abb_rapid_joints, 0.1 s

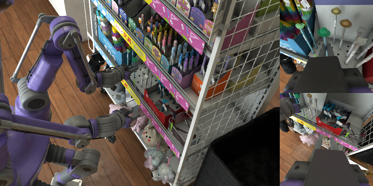R joints -32 3 126 39 38 -61, 369 198 670, 33 75 -58, 91 -40 0, 26. L joints 32 17 157 -55 32 73, 313 542 600, 40 82 -41, 90 -44 1, 6. Torso joints 23. Camera 475 -586 1723, -7 65 -76, 99 16 4
T_ROB_R: MoveAbsJ [-31.7,2.8,125.6,39.3,38.2,-61.1], vmax, fine, tool0;
T_ROB_R: g_MoveTo 25.9;
T_ROB_L: MoveAbsJ [31.8,17.5,157.4,-55.5,32.1,73.4], vmax, fine, tool0;
T_ROB_L: g_MoveTo 5.6;
Set_torso [22.6];

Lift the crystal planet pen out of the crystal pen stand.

T_ROB_L: MoveAbsJ [31.9,16.2,156.2,-55.5,32.0,73.3], vmax, fine, tool0;
T_ROB_L: g_MoveTo 0.0;
